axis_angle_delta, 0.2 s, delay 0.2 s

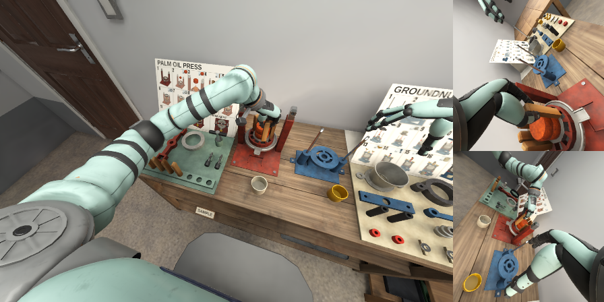R 466 -255 293, -1 0 -100, 50 87 0, 81, tips 13 -10 103, 18 89 104, 3 90 105. L 549 22 182, 20 4 -98, -31 95 -2, 5, tips 13 -27 104, 13 -52 105, 5 -37 53. Base. Head 18 46. Camera 151 24 569, 54 21 -82, 30 -95 -5

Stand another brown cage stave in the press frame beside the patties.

right thumb: 0.0 0.0 0.0; index: 0.0 0.0 0.0
left position: 0.1 0.0 -0.2; rotation: 0.30 -0.63 0.72 0.3; gripper: 0.0; thumb: 0.2 -1.3 -0.4; index: 0.2 1.2 -0.4; middle: 0.0 -0.1 0.0
head: -0.1 0.0
